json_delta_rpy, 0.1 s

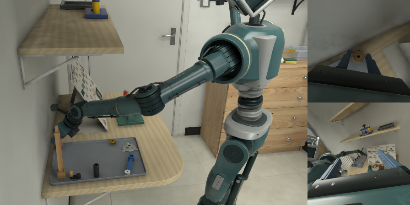R 355 -270 572, 27 96 -7, 95 -28 -12, 110. L 585 553 50, 60 8 -80, 13 -99 0, 45. Base. Camera -305 1224 729, 49 -76 -43, -83 -56 4

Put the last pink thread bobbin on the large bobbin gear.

{"left": {"grip": 0.04}}
